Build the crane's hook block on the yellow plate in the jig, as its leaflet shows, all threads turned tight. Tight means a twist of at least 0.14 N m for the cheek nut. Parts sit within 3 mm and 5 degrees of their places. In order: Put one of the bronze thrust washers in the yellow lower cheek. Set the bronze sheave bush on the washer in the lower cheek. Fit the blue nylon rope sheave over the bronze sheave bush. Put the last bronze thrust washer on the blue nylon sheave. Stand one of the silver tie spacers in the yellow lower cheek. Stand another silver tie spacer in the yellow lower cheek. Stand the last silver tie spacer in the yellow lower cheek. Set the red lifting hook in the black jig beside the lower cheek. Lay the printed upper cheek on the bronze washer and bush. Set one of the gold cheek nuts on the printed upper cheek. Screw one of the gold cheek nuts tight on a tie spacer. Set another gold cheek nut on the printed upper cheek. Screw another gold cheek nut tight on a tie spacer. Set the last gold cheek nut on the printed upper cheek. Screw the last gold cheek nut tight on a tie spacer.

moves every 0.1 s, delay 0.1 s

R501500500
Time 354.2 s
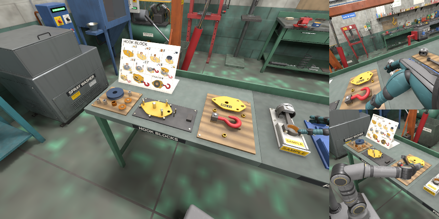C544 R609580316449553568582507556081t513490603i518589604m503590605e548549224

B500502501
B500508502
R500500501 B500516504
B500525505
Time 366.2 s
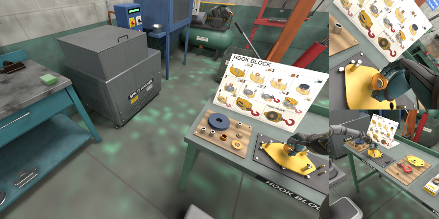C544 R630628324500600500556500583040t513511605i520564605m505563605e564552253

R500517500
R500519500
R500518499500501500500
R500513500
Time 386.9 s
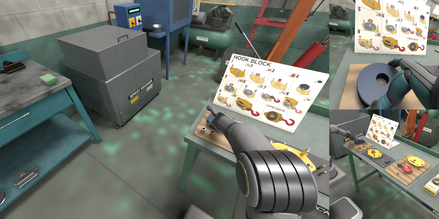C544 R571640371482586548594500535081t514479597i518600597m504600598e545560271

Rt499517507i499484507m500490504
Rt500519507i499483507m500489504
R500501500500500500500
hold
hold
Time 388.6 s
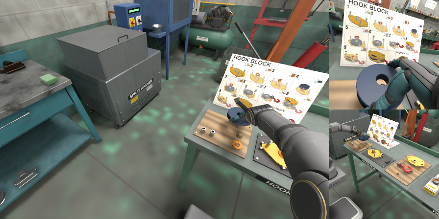C544 R595620360475586545588501548081t514480598i517599598m503598600e561552255

R554496458501492499500
R551496453500493499500t499517506m502489503
R547497450500493500500
R545496448500493500500
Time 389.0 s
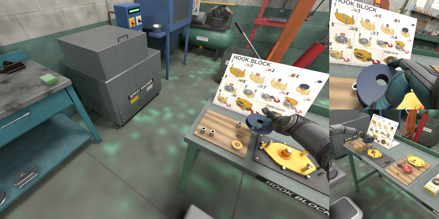C544 R612619347472586542583500555081t514480598i517599598m503598600e568551246

R542497447500493500500
R539501449501494500500
R534507454500494500500
R525514467500495500500
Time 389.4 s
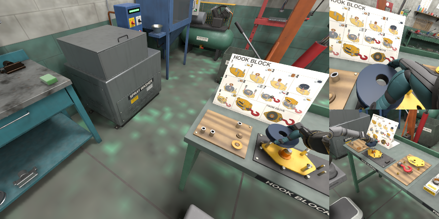C544 R625619330468586541579500561081t513480598i517598598m503598601e571551240

R515517481500496500500
R507514492e513504494
hold
hold
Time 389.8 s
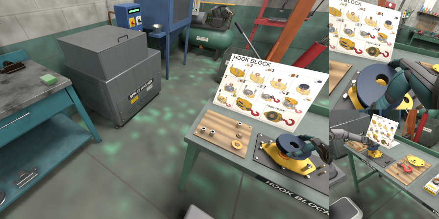C544 R630624324467586539576500565081t513480598i517598598m503598601e575553238

hold
hold
hold
R501502499500500498500t500516505m501489502
R501504498501500497500
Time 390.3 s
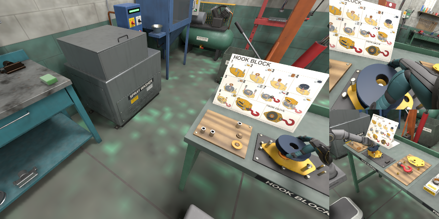C544 R630624324467586539576500565081t513480598i517598598m503598601e575553238

R501506498
R501506499i499482505
R500508500
R500510500
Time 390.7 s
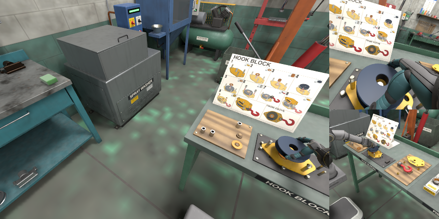C544 R630627323469586540576498565081t514480598i518598598m503598601e576553237

R500514500
R500517500
R500518500
R501517500t498515505i500482506m501488502
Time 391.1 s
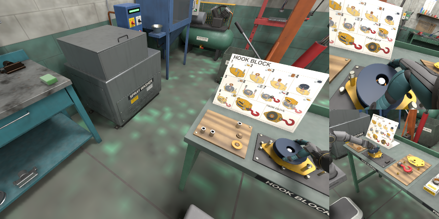C544 R630632323469586540576498565081t514480598i518598598m503598601e579554237

R501512500
hold
hold
hold
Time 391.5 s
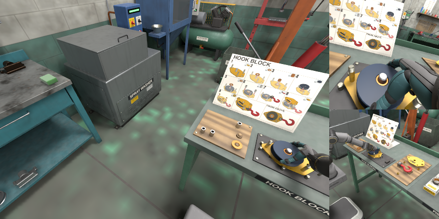C544 R630635323469586540576498565081t513481598i519599598m504598601e582556236

hold
Rt499507503i499491504m500494502
Rt501500500i500500501m500500501
Rt499499499i500501499m500501499
Rt499498499i500500499m500501499
R500500500t500497498i500501498m500501498
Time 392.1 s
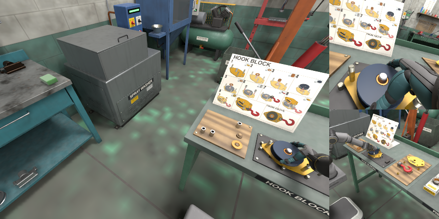C544 R630635323469586540576498565081t513479597i519601597m504600600e582556236

Rt499497498i500502498m500502498
Rt500491493i500509493m500508493
Rt500491491i499508494m500510492
Rt501494494m500507494
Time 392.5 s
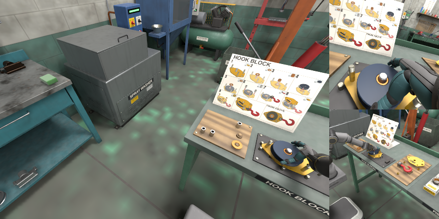C544 R630635323469586540576498565081t512470591i519608591m504607594e582556236

hold
hold
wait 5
R500493500500499499500
R500482500499497498500
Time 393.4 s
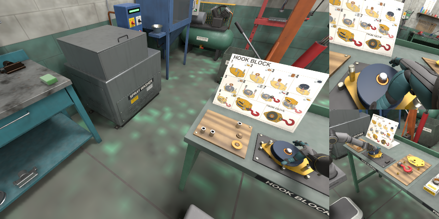C544 R630635323469586540576497565081t513469589i518610590m504610591e581555236

R492469503497492495500
R479460507495486492500
R463463512493482489500
R448475516492479487500
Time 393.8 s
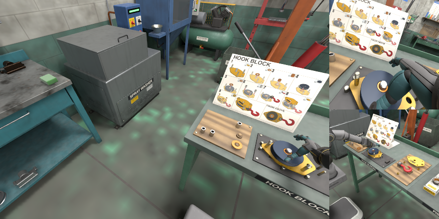C544 R625624325471590532567495574081t513469589i518610590m504610591e572552238

R438487519492477486500
R433495520492476485500
R432500520492476485500
R432503520491475485500
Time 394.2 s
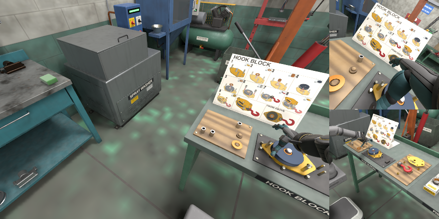C544 R604621330481597517545493589081t513469589i518610590m504610591e560549240

R438510519491475486500
R448519516491476486500
R463526511492479487500
R478528507494483490500
